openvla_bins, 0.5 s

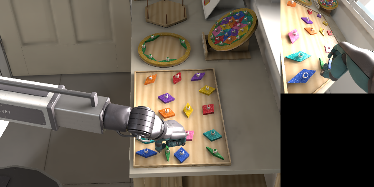R 90 163 1463, 5 73 69, 77 -46 44, 8, tips 18 29 104, 18 67 105, 6 36 86, -9 31 79, -18 32 70. Camera 1154, -4 -73 -68

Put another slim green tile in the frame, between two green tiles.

127 135 124 128 128 128 20 128 128 128 128 128 128 128 128 128 128 128 128 128 128 128
